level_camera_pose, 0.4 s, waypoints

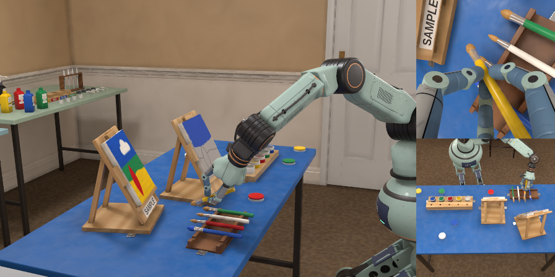R 3 501 1289, -45 81 38, 76 57 -32, 8, tips 0 -11 145, 12 6 146, -11 6 146. Base. Camera 608, 0 25 97, 100 1 0
R501625572455581538576557468008t500500500i500500500m500500500 B500500500

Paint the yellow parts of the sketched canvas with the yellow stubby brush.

R508618596480589541582538457000t500503499i489496494m511497494
